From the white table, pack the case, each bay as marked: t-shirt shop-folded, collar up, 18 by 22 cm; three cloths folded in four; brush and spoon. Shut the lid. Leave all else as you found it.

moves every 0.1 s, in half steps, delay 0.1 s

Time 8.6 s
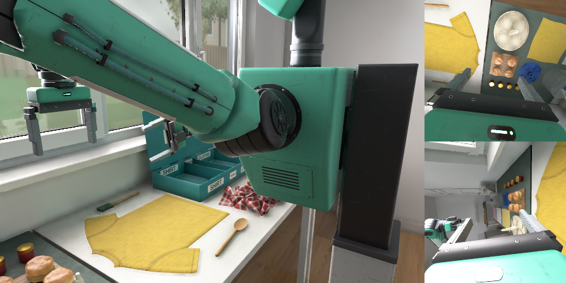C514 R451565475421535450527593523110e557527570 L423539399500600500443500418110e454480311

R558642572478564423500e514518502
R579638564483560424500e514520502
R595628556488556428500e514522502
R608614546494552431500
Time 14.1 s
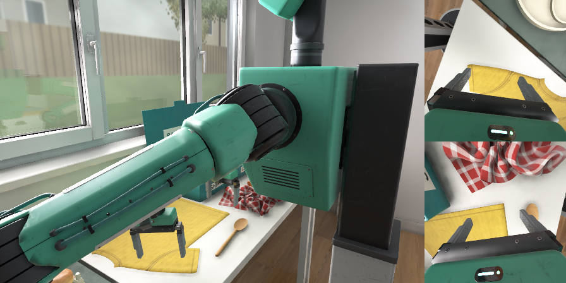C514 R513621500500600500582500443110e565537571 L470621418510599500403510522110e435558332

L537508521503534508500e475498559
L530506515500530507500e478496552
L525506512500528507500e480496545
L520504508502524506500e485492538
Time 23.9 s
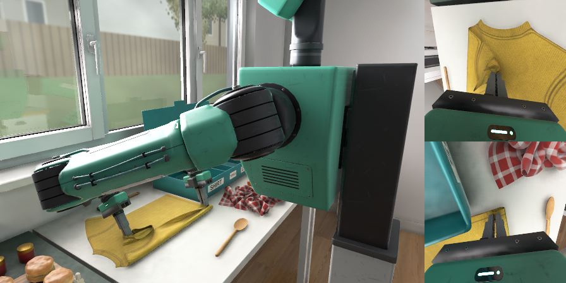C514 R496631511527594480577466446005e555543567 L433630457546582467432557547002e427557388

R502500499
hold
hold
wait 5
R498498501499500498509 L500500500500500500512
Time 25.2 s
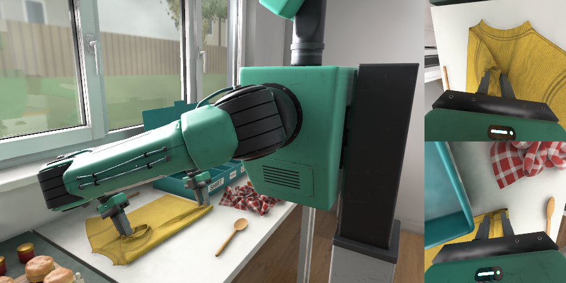C514 R496631512528594480577465446030e554543566 L432630458547582467433557547027e427557390

R482496510 L484508509
R482496513 L481508511
R479494515 L479504512
R475492517 L474500516
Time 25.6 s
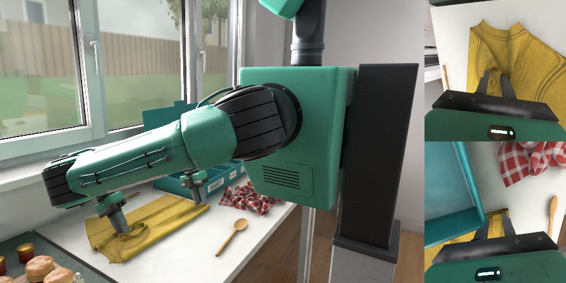C514 R492631515528594479577465446030e552543566 L429630461547582467433558547028e428557394

R473488517501500502500 L471496518501500502500
R471482518503500505500 L471490518505500507500
R470478521507500507500 L474482518509500513500
R470478521509500509500 L472478519511500516500
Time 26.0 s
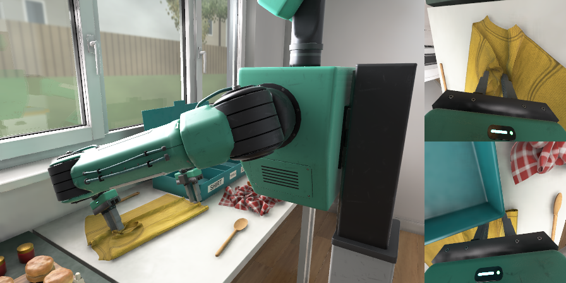C514 R485628519526595481578468446030e550541565 L422629465545584469431555548029e428555397

R466478521507500510500e485482496 L470478523513500518500e493474505
R461480527508500511500 L465482527514500520500
R457484530508500511500 L459486529515500521500
R456490531509500513500 L456490531516500523500
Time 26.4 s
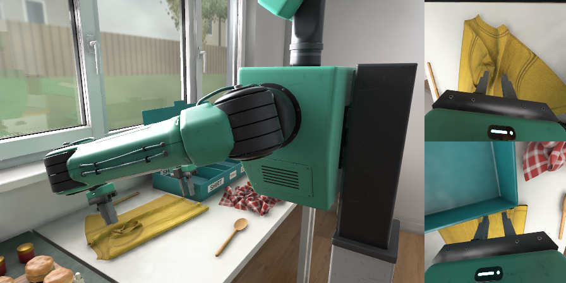C514 R477624525519597487580477444030e548538565 L415625471533592477425540552029e426550397

R452494533511500512500 L454496532517500525500
R454498532511500512500 L454500532516500523500
R454502532509500513500e478500489 L454500532516500523500
R457504530508500511500e480498489 L457500530515500521500
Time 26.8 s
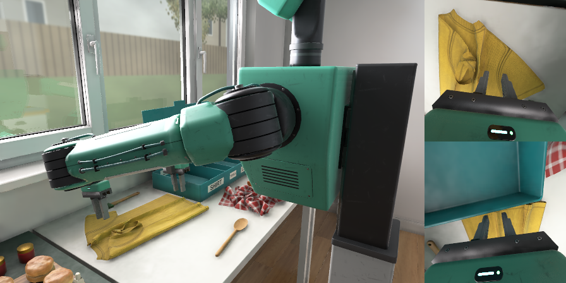C514 R467623532510599494581488443030e545537563 L404624478516598489419520556029e426549398

R462504529508500511500 L461502527513502518500
R466506524508498511500 L464504525511502516500
R470508521507500510500 L470502523510500515500
R485504513 L484500511507498510500
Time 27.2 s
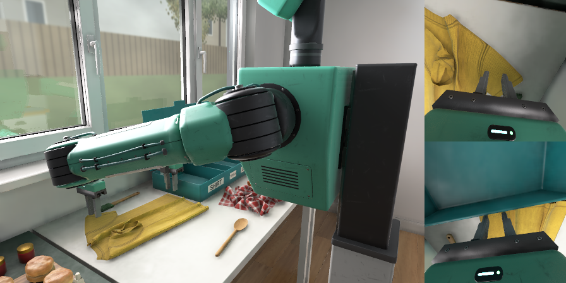C514 R458625538502600499582498443030e542538561 L396625484503600498418504558029e427548400

R496500505501500502500
hold
L502498499
hold
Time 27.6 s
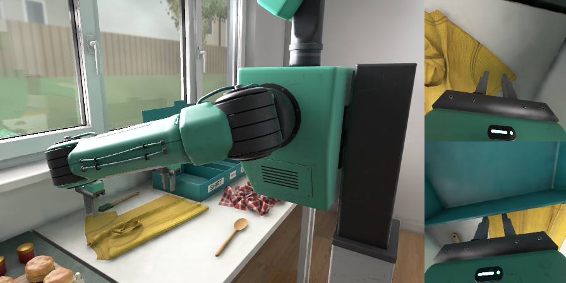C514 R456625539501600500582499443030e542538561 L394625485500600500418500557029e427548400

L502498499500502500500
R502500499 L502498499500506500500e502496510
R502502499 L501498502500510500500
R500504500 L499498506500514500500
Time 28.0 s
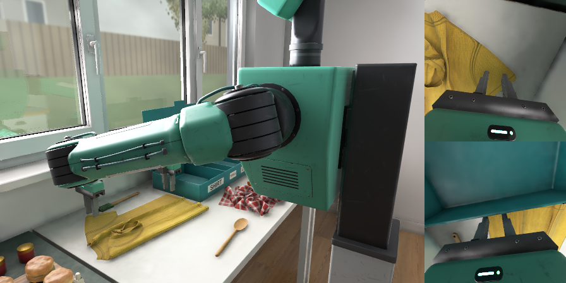C514 R456626540501600500582499443030e541538561 L394625485500600500420500559029e427548401

R498504501 L499500506500518500500
R498506501 L497500507500520500500
R500508500500500503500 L499500508502524499500
R501508502 L497502510502528499500
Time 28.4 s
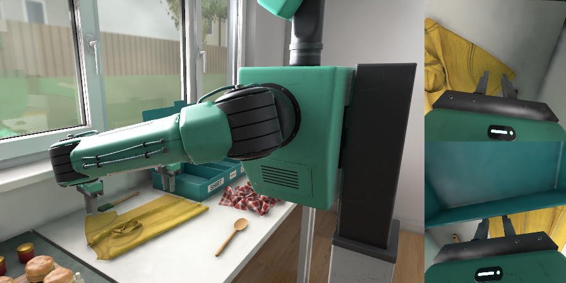C514 R456627540501600500582499443030e541539561 L393626487500600500429501570029e428548403

R501510502 L495504511501530502500
R500510500 L496506512501532502500
R502510499 L496506512500532500500
R502510499 L496508512500528500500
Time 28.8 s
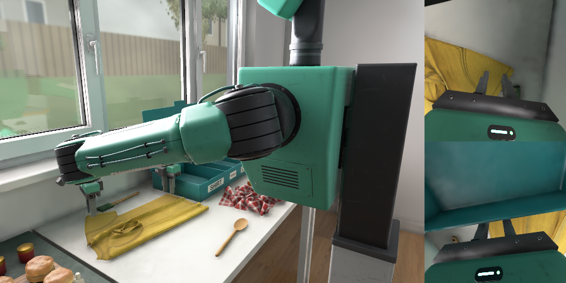C514 R456630541500600500582500443030e541541560 L392627490500600500447500585029e429549407

R502510499 L498508511501526502500
R500508497 L499508508501522502500
R500504497 L497508507500516500500
R502504499 L500516507500510500500
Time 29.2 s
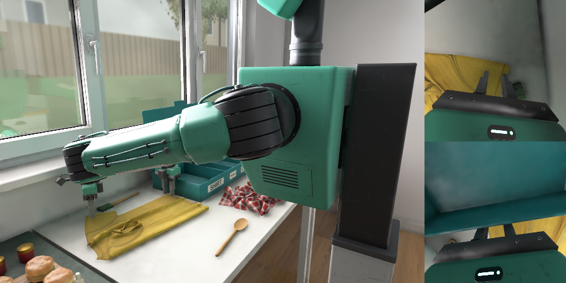C514 R456632540500600500582500443030e541542560 L391629492500600500463500593029e431551412

L501522504
L501516502
R502500499
hold
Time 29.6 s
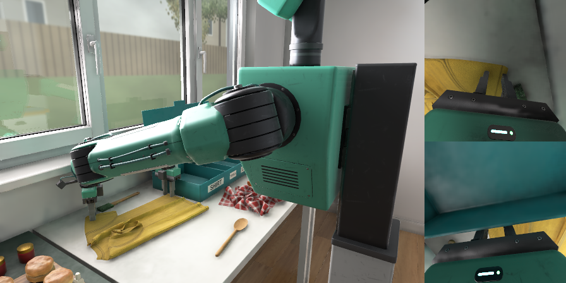C514 R456633540500600500582500443030e541542560 L391633494500600500466500594029e433552414

L502500496
hold
hold
hold
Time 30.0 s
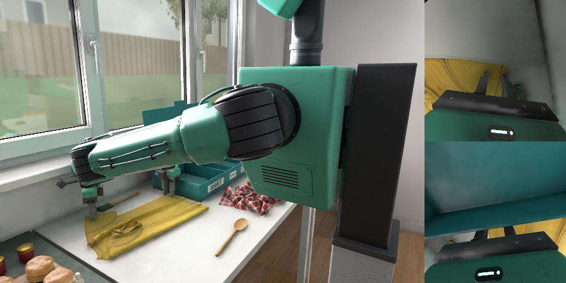C514 R456633541500600500582500443030e541543560 L390633494500600500466500594029e433552414

R500496497
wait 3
R503500498
R503502498 L502502496
R502504499 L502504496
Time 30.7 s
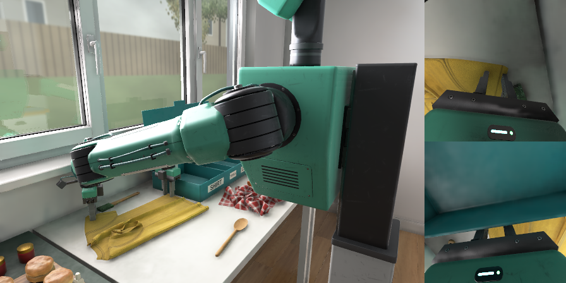C514 R456633540500600500582500443030e541543560 L390633494500600500466500594029e433552414

R499504498
R500506497
R502506499
R502506499
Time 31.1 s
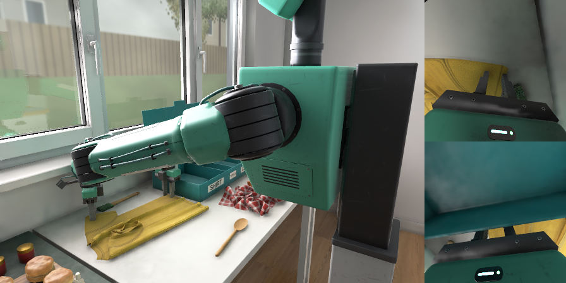C514 R456634540500600500582500443030e540543559 L391633494500600501466500594029e433552414

hold
L502506496
R502504499
L502504496
hold
R503506498500500500495 L502504496500500500495
L503504493
R505504497500500500496 L504504492500500500495
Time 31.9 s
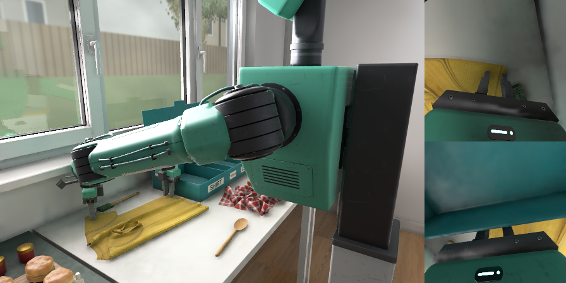C514 R456634540500600500582500443025e540543559 L391633493500600501466499594024e433552414

R507504495 L504504492
R507506495500500500496 L504506492499500498497
R508504494 L504506492
R507506495500500500495 L504504492498500501495
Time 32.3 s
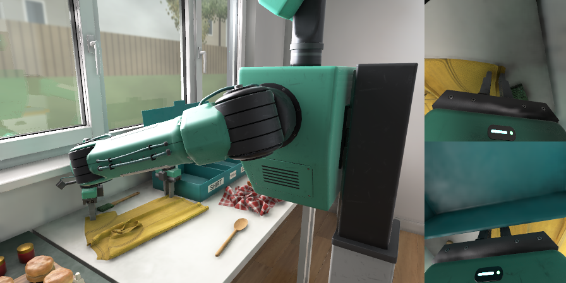C514 R457634540500600500582500443017e541543560 L391633493500600501467499594018e432553412

R507506495 L505504489
R507504495500500500497 L503506490499498498497
R507504495 L503504491499498498500
R507506495500500500497 L503504490500500500497
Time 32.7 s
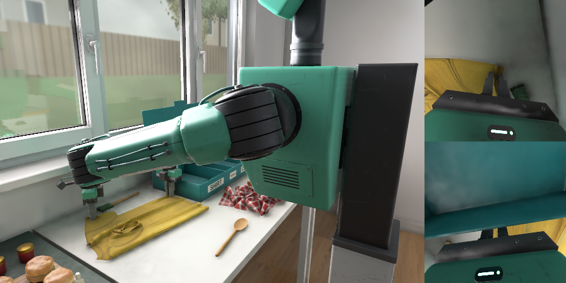C514 R457634539500600500582500442010e542543560 L391633492500600500466500594010e432553411

R508506494 L503506490
L503506490
R507504495 L504504492
R507506495
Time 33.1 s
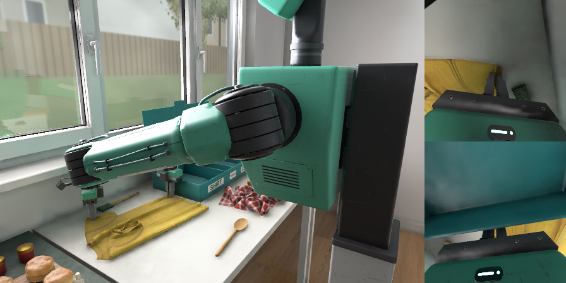C514 R458634539499600500582501442006e542543561 L392633491500600501466499594006e431553409

hold
hold
hold
R503504498 L500498497496498498500
R503500498 L499492498
